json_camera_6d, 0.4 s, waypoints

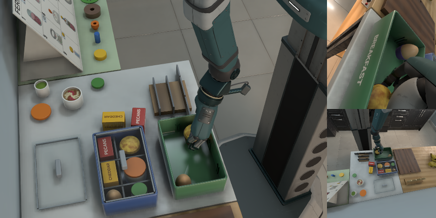R 84 67 1269, -23 31 92, -24 90 -36, 38, tips 16 10 124, 15 83 125, 6 43 74. Camera 1076, 0 -62 -78
{"arm": {"position": [0.084, 0.067, 1.269], "rotation": [0.941, 0.309, 0.135, -0.244, 0.900, -0.361], "gripper": 0.038, "thumb": [0.016, 0.010, 0.124], "index": [0.015, 0.083, 0.125], "middle": [0.006, 0.043, 0.074]}}

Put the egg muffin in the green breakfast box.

{"arm": {"position": [0.084, 0.054, 1.253], "rotation": [0.941, 0.310, 0.135, -0.245, 0.900, -0.360], "gripper": 0.043, "thumb": [0.015, 0.005, 0.124], "index": [0.015, 0.083, 0.125], "middle": [0.006, 0.043, 0.074]}}
